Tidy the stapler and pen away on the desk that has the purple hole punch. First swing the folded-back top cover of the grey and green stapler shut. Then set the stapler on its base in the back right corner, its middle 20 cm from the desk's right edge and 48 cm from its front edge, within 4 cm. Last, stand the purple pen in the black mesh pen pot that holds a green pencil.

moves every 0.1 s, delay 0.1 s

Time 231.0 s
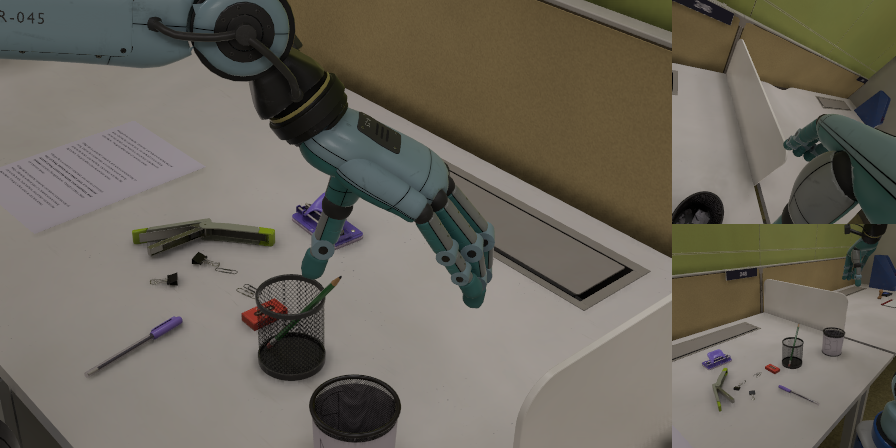C532 R514636451500600500600500491114t518487647i525624648m505625649r485625645l467623622e376576431

hold
Rm500498500
Ri497500500m500477498r500488501l500497501
Ri495500500m500448482r500451492l502474508
Ri494500499m502436454r502430465l507437495
Rm503455450r503442437l509429462
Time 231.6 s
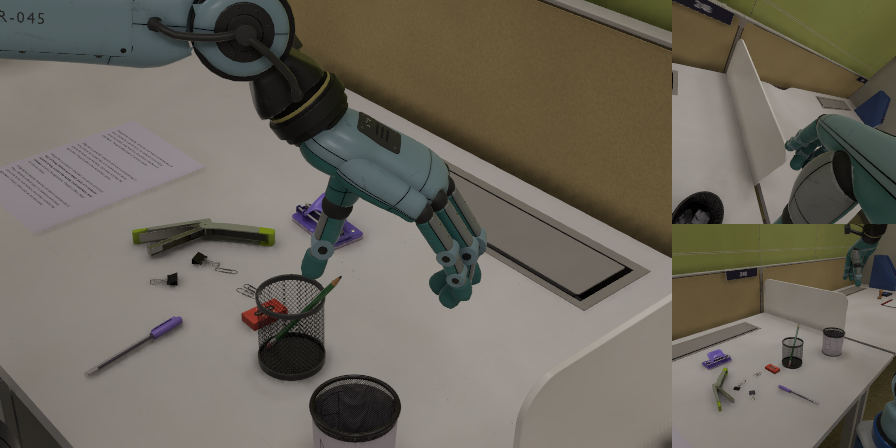C532 R514636451500600500600500491098t518487647i521623648m504583638r485589642l468605629e376576431

Ri498502499m502482465r503474445l506455446
Rm501496486l501488458
Rm500499492l500500484
Ri499500500l500501493
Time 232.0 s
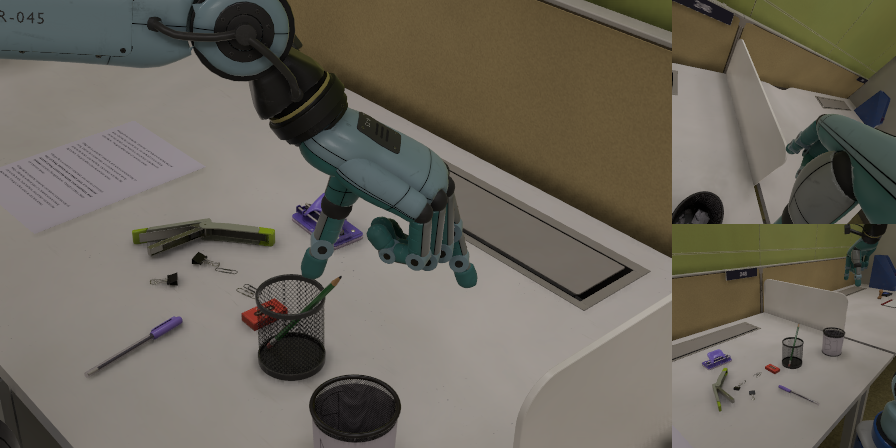C532 R514636451500600500600500491082t518487647i518621649m507552593r488548580l474545576e376576431

R498502507501498500500t500503501i500496500l501501496
R494506519501494501500t500507501i500493500m500500499
R489511534502489502500t500510501i500491500
R486516547503484503500t500511500i500490500
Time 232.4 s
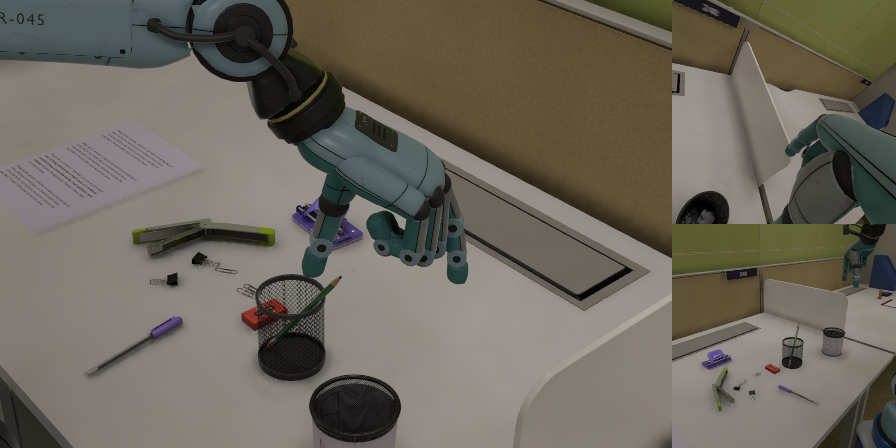C532 R513637454499600501600501495073t518492648i518614649m507552589r488548579l475546571e376576431

R483519555504481503500t500510500i500490500
R482520559505480503500t500510500i500489500
R482520560505480503500t500510500i500490500
R482520560505480504500t500511500i500489500
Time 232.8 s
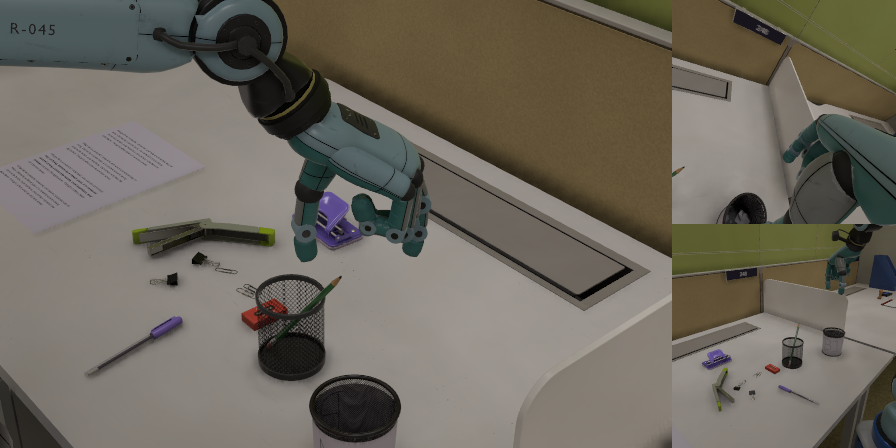C532 R508643473496600504599504516053t518506648i518601649m507552589r488548579l475546571e378576426

R482520560506480504500t500510500i500489500
R482520560506480504500t500510500i500489500
R481520560506480504500t500510500i500495500
R482520561506480504500t500510500i500496500
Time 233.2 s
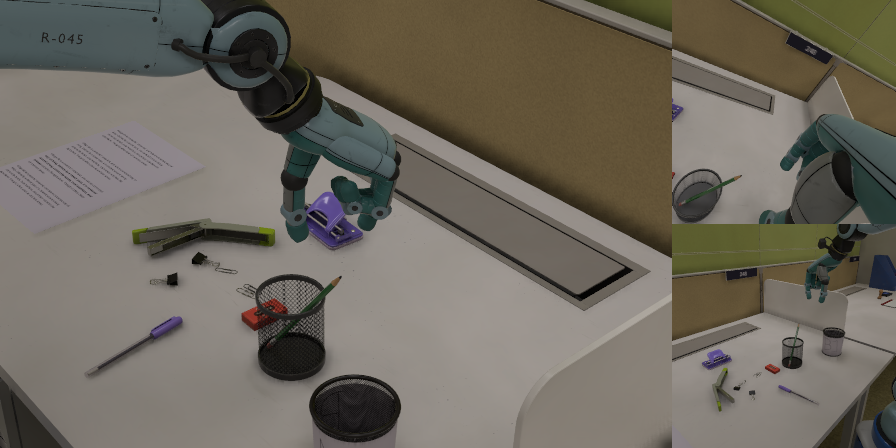C532 R501650493490599507592506539033t518518648i518588649m507552589r488548579l475546571e385575424

R482520561506480504500t500503499i500494499m500500499r500500499
R482520561506480503500t501511498i502483497m500500497r500500497l500501497
R482520561506480503500t500501500i499500500m500501500r500501500l500501500
R482520561506480504500t500503500i500499500m500500501l500500501
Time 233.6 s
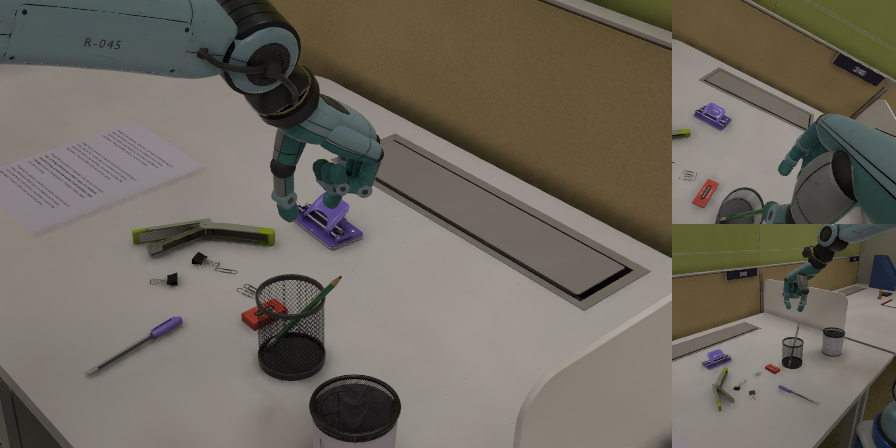C532 R495657514485598509580507560017t519529647i519576648m507552587r488548577l475547569e395574426

R482521561505480504500t499497501i498508501r500500501
R482521561505480504500
R482520561506481504500
R482520561506481504500
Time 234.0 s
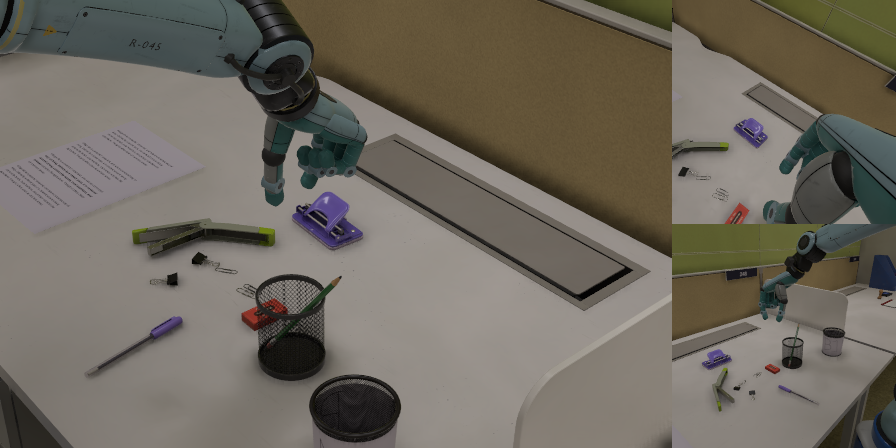C532 R489664535479597508563507577023t518527648i518584649m507552588r488548578l474547571e407573433

R482520561506481504500
R482521561506480504500
R483522560506480504500
R483526559506480504500
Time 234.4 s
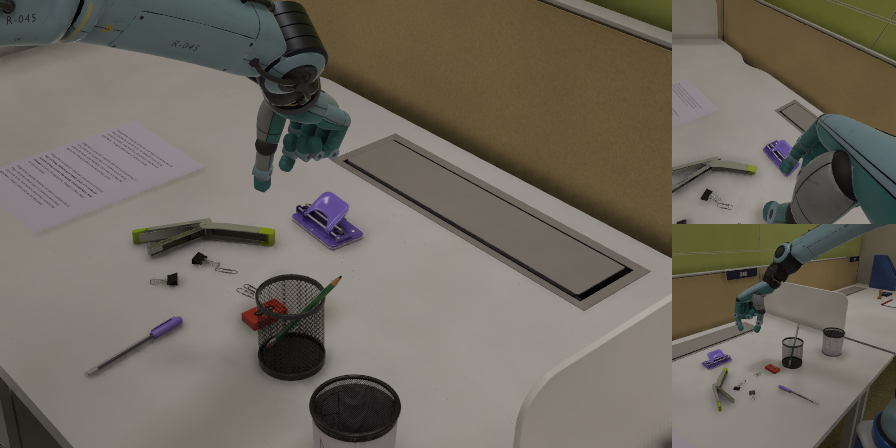C532 R482671556473596508543505590023t518527648i518584649m507552588r488548578l474547571e419575446

R485534552505481504500
R488545542505482504500
R492548528504486503500
R496544515
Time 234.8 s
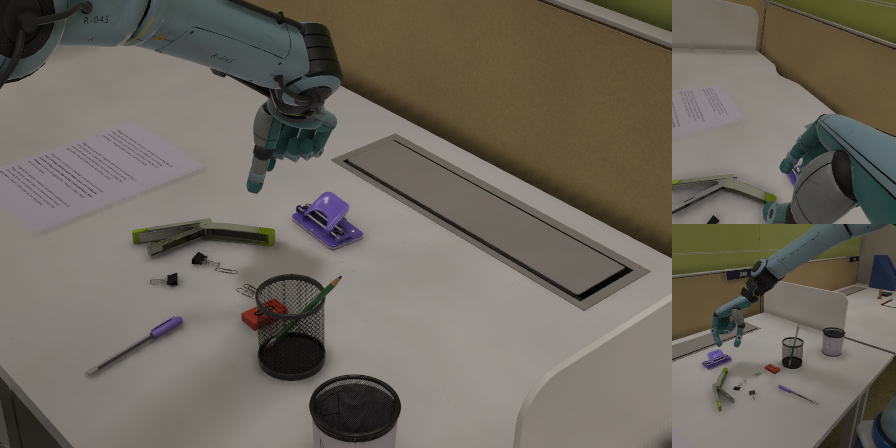C532 R477683573468594505521502598023t518527648i518584649m507552588r488548578l474547571e431580462

R498531506
hold
hold
R501501500
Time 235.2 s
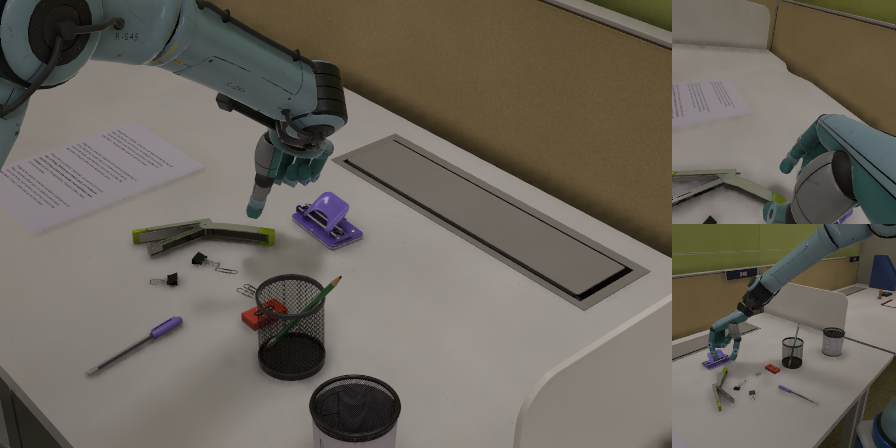C532 R476693575466594505517501599023t518527648i518584649m507552588r488548578l474547571e436585469

hold
hold
R499506504
R498512507
R498523507
